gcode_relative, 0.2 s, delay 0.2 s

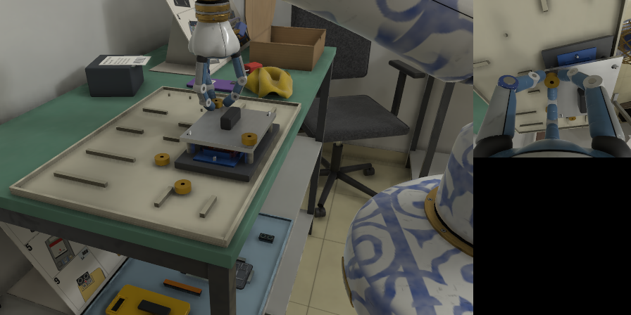R 426 -328 933, -1 -1 -100, -55 84 0, 24, tips 0 -21 146, 18 9 146, -17 10 146. Base. Camera 326 355 1208, 8 -86 -51, -100 -9 -1

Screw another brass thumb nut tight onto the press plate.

G91 G1 X0.0 Y0.0 Z0.9 A-0.1 B0.0 C11.8 S29.7
M100 (index) 1.3 1.2 0.3
M100 (middle) -2.0 0.9 0.1
